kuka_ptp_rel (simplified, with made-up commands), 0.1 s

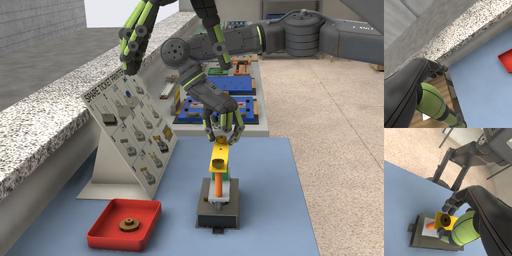R joints 98 37 -111 48 125 -114 -149, 494 -344 152, 0 1 -100, -94 33 1, 32, tips 15 23 124, 24 70 125, 7 70 125, -10 40 66, -22 39 59. L joints 111 20 -72 80 -107 99 -124, 551 67 410, 0 0 -100, -100 0 0, 96, tips 15 12 123, 21 -106 124, 4 -106 125, -13 -107 122, -28 -104 102. Torso joints 415. Base. Camera 503 619 513, 6 -94 -33, -100 -5 -3

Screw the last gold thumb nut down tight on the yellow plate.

R: PTP_REL {A1 0.49, A2 -0.39, A3 -0.73, A4 1.18, A5 -1.57, A6 -0.13, A7 -3.72}
R: GRIP(31.9)
L: PTP_REL {A1 -0.05, A2 0.00, A3 -0.02, A4 0.05, A5 -0.03, A6 -0.03, A7 0.04}
